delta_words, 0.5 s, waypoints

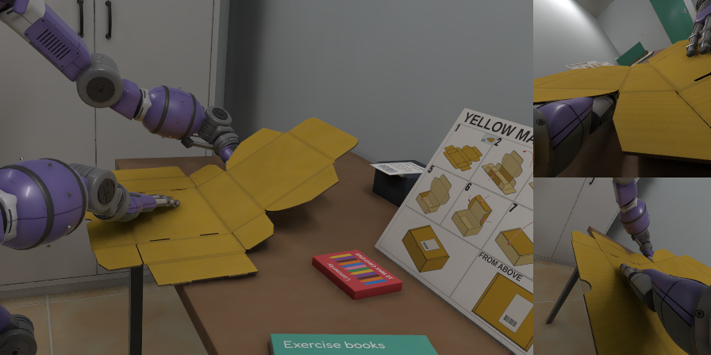R -208 455 965, 11 96 27, 34 -29 89, 33, tips 56 104 75, 26 146 95, 4 157 97, -18 148 94. L -11 442 1180, 23 92 -31, -56 38 74, 28, tips 56 -104 74, 26 -141 101, 4 -153 102, -17 -145 98. Base. Camera 1172, 3 31 95, 100 -8 0

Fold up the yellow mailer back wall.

R left 2 down 11 near 3 tipnear 3 tipleft 1 close 15t500500500i500496504m500494506r501494507 L left 3 up 21 near 2 tipaway 1 cw 3 close 1t500500500i500497496m500500500r500500500 B500500500
